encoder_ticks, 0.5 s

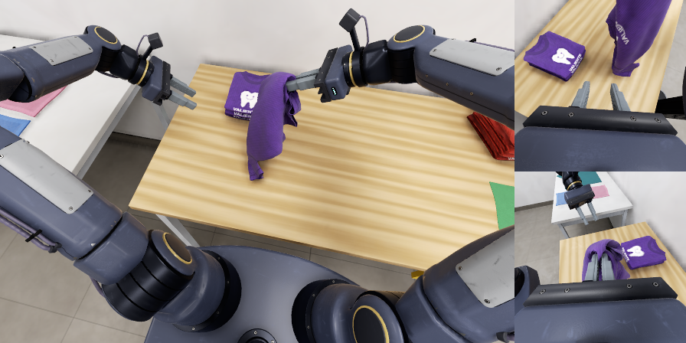R joints -11 23 5 96 43 49 -92, 489 29 1165, 15 83 -54, 98 -18 0, 5. L joints 52 27 37 88 10 63 -95, 501 297 1058, 25 -65 -72, -93 -36 1, 38. Torso joints 550. Base. Head 12 60. Camera 38 15 1546, 49 10 -87, 21 -98 0
1921,2314,2104,3138,2532,2600,1006,5,2636,2360,2465,3050,2165,2761,971,38,550,0,0,2048,2184,2730

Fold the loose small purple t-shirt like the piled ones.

1973,2317,2076,3185,2554,2614,907,0,2607,2336,2445,3085,2146,2703,1033,38,550,0,0,2048,2184,2730
